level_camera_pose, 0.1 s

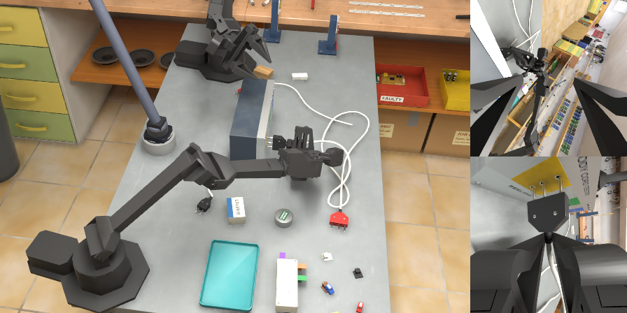R 153 1036 1122, -20 43 88, 7 -89 46, 8. L 67 850 1235, 66 38 -64, 50 -87 -1, 66. Camera 1107, 0 69 72, 100 1 0
R538759530480543588507411546008 L517712559566538436550413499066

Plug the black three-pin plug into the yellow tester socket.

R538759530480543588508411545004 L517712559566538436550413499065
